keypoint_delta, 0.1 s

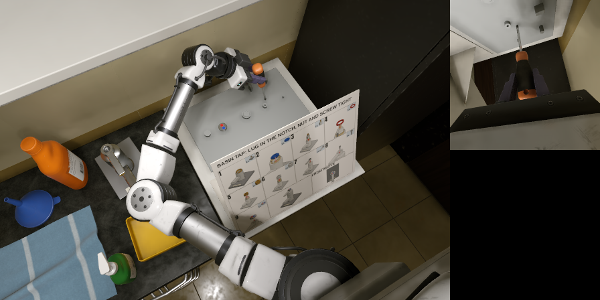R 92 706 538, 74 62 25, -34 2 94, 32. Base. Camera 871, -1 92 38, 100 1 0

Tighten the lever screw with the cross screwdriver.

R505496502486516500489515492 B500500500
